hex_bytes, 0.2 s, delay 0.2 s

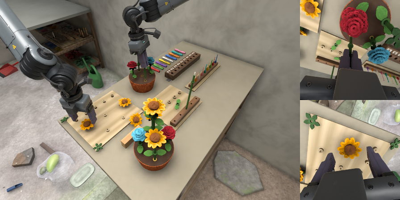R -276 527 421, 0 100 0, -98 0 19, 73. L -32 430 662, 19 98 -10, 44 0 90, 7. Base. Camera 601, -1 71 70, 100 2 0

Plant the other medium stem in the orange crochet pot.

8048018B480080080037D80D805840800800800FFC800800800
